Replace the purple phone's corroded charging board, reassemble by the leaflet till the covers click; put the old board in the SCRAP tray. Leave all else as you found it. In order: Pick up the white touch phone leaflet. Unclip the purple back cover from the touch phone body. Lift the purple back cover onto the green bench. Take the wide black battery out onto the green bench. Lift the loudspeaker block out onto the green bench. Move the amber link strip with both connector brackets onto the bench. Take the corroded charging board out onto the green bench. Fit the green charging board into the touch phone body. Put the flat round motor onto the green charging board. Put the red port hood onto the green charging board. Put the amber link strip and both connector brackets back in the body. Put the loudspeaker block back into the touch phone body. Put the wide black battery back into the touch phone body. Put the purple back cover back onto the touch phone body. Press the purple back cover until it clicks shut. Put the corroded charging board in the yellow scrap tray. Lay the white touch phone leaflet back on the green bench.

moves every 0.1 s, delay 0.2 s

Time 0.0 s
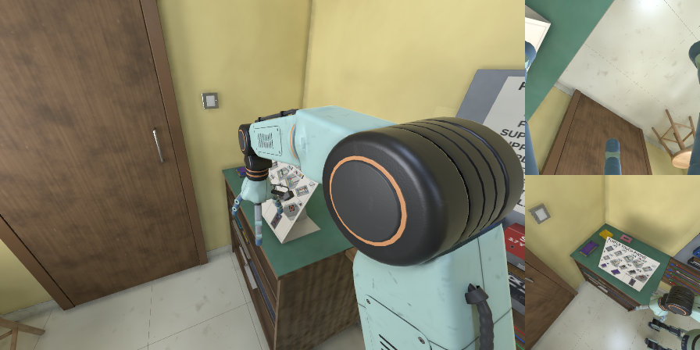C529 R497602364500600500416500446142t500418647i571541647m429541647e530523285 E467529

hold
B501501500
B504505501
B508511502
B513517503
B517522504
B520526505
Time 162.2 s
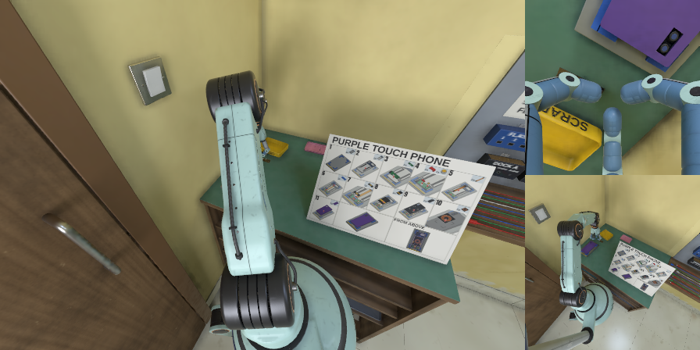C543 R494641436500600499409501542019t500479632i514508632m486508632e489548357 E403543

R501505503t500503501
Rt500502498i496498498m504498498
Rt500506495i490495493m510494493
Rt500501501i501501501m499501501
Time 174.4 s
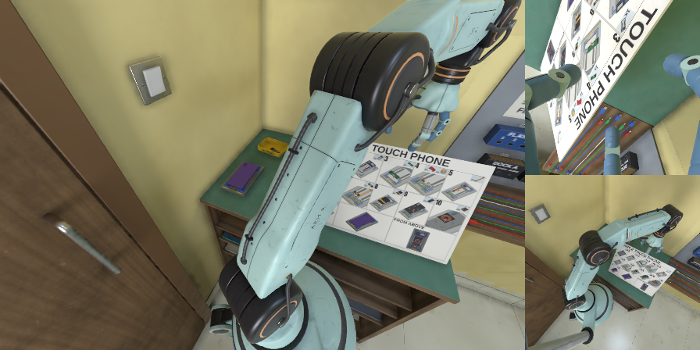C543 R602576367500600500538500593091t500459647i552530647m449530647e532522315 E403543

R500500500
R500502500
R500507499
R499513498
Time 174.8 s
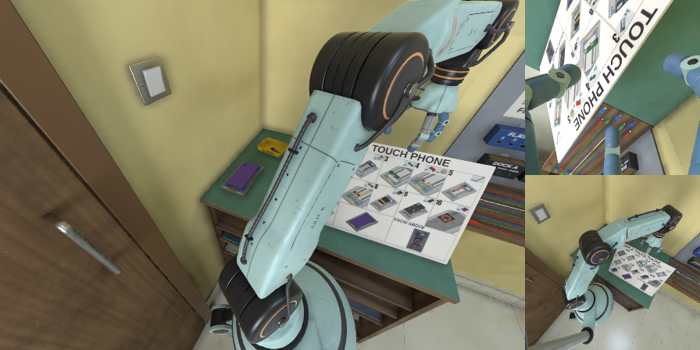C543 R602577367500600500538500593091t500459647i552530647m449530647e532522315 E403543

R500519499500501500500
R500522499
R500519499
R500513500
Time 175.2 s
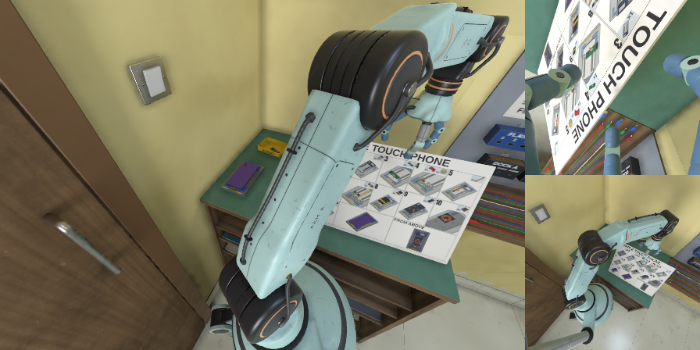C543 R602584366500600500539500592091t500459647i552530647m449530647e532522315 E403543

R500506500
hold
R500500500
hold
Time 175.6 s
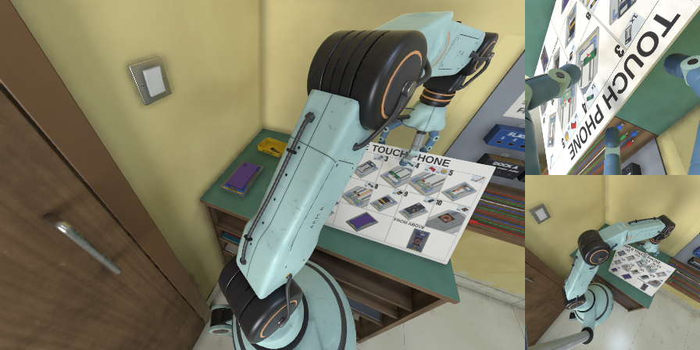C543 R602587366500600500539500592091t500459647i552530647m449530647e532522315 E403543

Rt500510500i492495500m509494500
Rt500511504i482490500m517490500
Rt500515502i489494503m511494503
Rt500518499i491495503m509495503
Rt500522495i491495502m509495502
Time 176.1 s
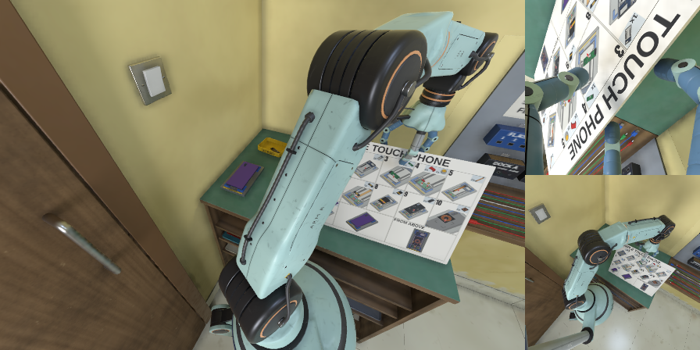C543 R602587366500600500539500592062t500473649i539523649m461523649e532522315 E403543

Rt500521494i488493501m512493501
Rt500515495i487492500m513492500
Rt500512496i487492499m513492499
Rt500513495i486492498m514492498
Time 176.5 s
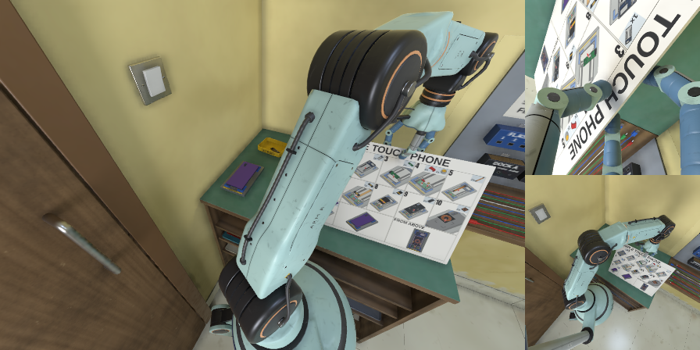C543 R602587366500600500539500592030t500495644i528516650m472516650e532522315 E403543

Rt500514494i486492497m514491497
Rt500514493i486490495m514489495
Rt500514492i489489496m511488495
Rt500514491i494490497m507489497
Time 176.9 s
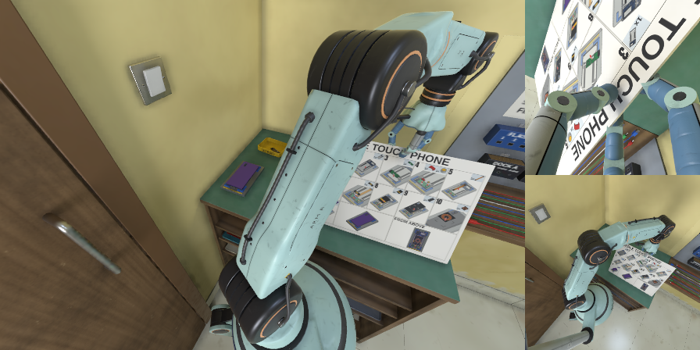C543 R602587366500600499539501592014t500497645i517513649m483514649e532522315 E403543

R500501500i498491499m503490498
R498499496i499491499m502490499
R496496492
R494493486
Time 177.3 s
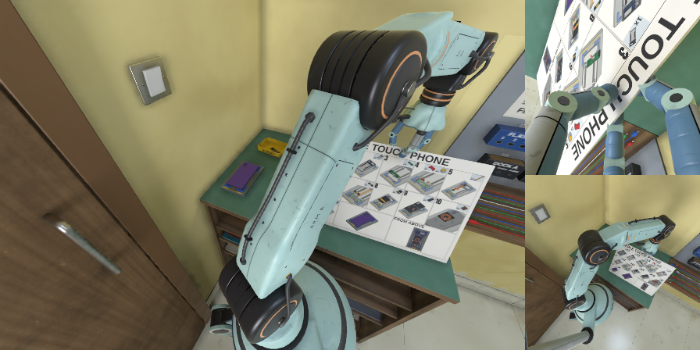C543 R601587365500600499539501592013t500498645i516513650m484513650e531521315 E403543

R492491481
R490490476
R488490472
R488491471
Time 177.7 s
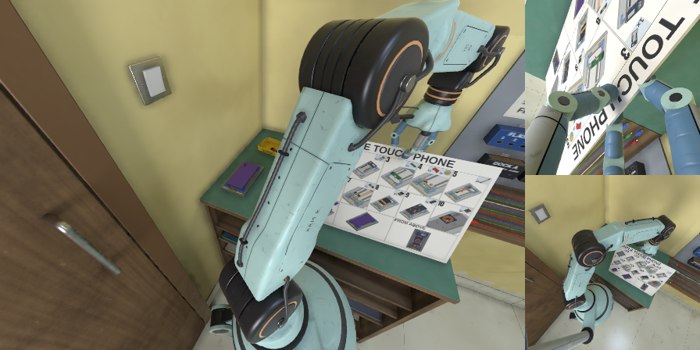C543 R598583358500600500539500592012t500498644i516512650m483512650e526518309 E403543

R489492474
R492492480
R494492488
R493492495
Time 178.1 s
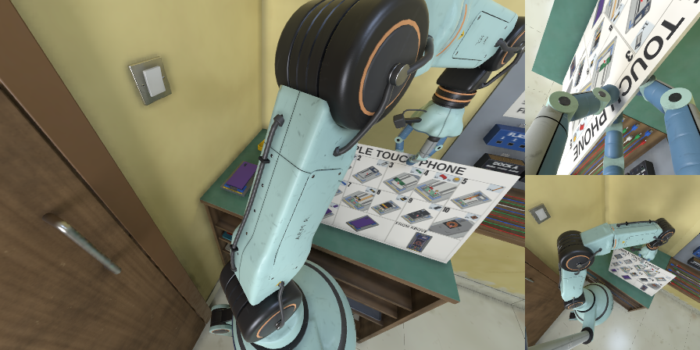C543 R593579346500600500539500592011t500499644i516512650m484512650e519514302 E403543

R489492500
R485494502t500513491
R482496503
R480498504
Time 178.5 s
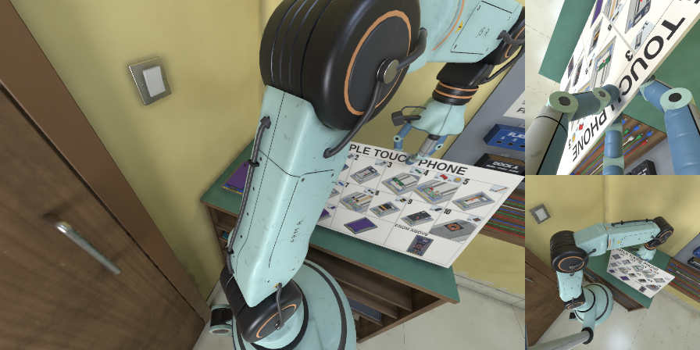C543 R588577346500600500539500592011t500499644i516512650m484512650e515513300 E403543

R480499504
R480499504
R480499504
R480499504
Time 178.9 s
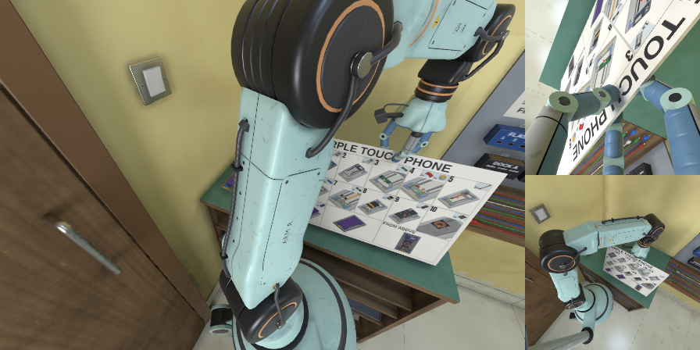C543 R579576348500600500539500592011t500499644i516512650m484512650e509511299 E403543

R481500503
R481501503
R482502503
R486503503
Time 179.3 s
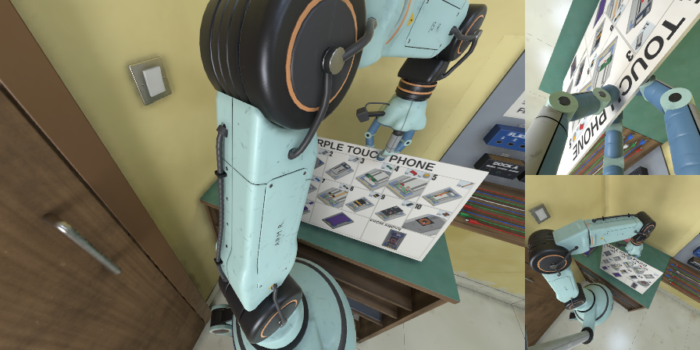C543 R572577349500600500539500592011t500499644i516512650m484512650e503511296 E403543

R491504502
R496505501
R500504502
R504503509
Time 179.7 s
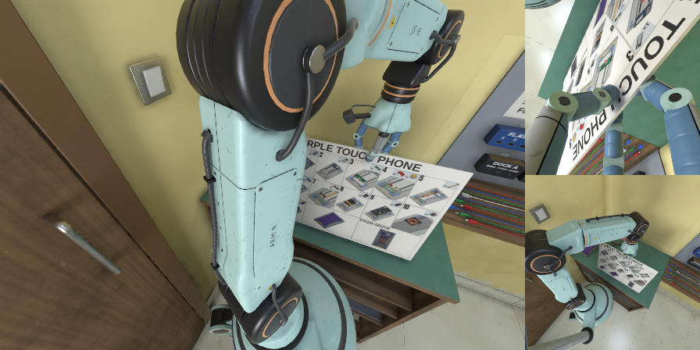C543 R568579350500600500539500592011t500499644i516512650m484512650e500510296 E403543

R507503517
R510505523
R511507525
R511509525
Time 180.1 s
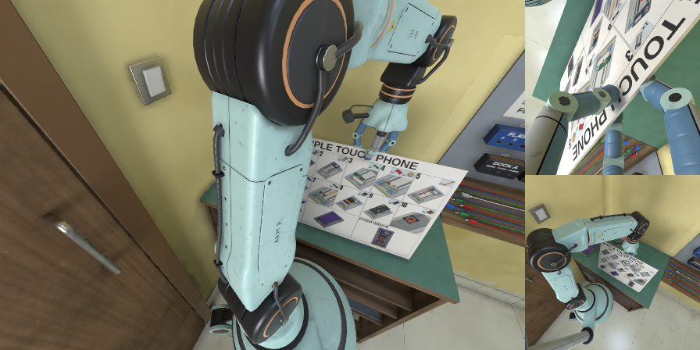C543 R570581356500600499539501592011t500499644i516512650m484512650e505511300 E403543

R510510524
R509510522
R508509518
R506507513
